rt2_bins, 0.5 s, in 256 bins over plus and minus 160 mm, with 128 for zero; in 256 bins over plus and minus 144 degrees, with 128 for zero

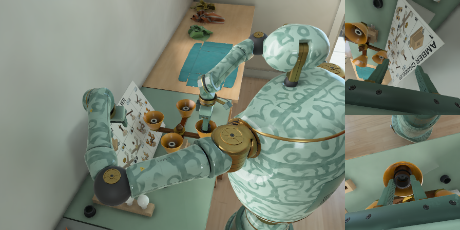R 362 16 196, 0 0 -100, -59 81 0, 36. L 481 365 325, 35 -33 -88, 68 73 -1, 62. Base. Camera -279 684 1047, 60 -46 -66, -63 -78 -3

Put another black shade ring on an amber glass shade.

0 128 128 119 128 128 128 195 128 128 128 128 128 128 110 128 128 128
